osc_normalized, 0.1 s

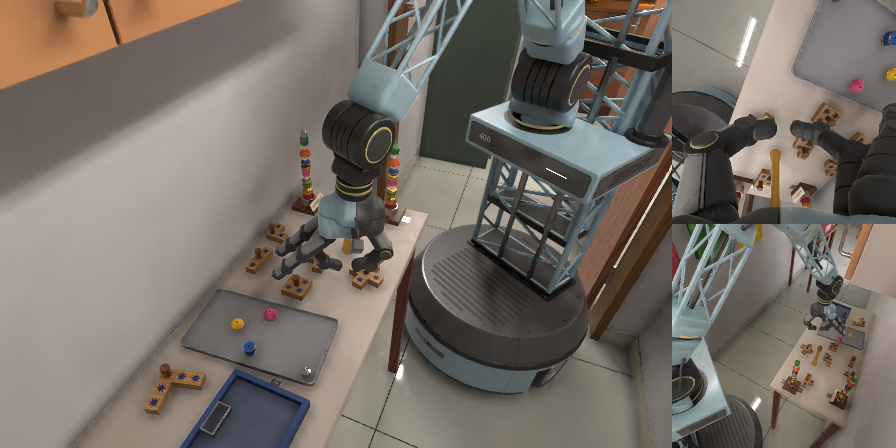R 702 87 791, 5 -4 -100, 84 -54 6, 15, tips 0 -21 157, 30 124 157, 0 18 160, -30 124 158. Base. Camera 1022 551 1357, -42 -65 -63, -84 55 -1

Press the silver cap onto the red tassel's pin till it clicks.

[0.118, 0.064, -0.046, -0.003, 0.009, -0.104, 0.80, 0.000, 0.000, 0.000, 0.000, 0.000, 0.000, 0.000, 0.000, 0.000, 0.000, 0.000, 0.000, 0.000, 0.000, 0.000]
